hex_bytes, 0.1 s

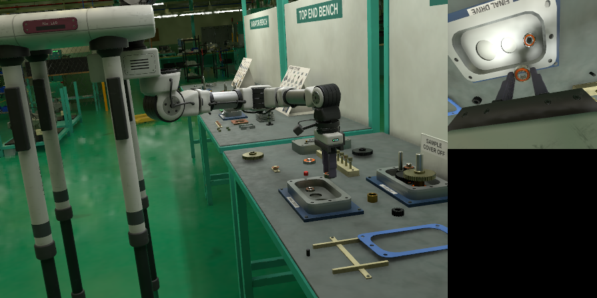R 277 412 1318, 1 100 0, -15 0 99, 34. Base. Camera 1309, -2 23 97, 100 9 0

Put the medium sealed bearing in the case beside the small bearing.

8D27AE853800800800FFF800800800
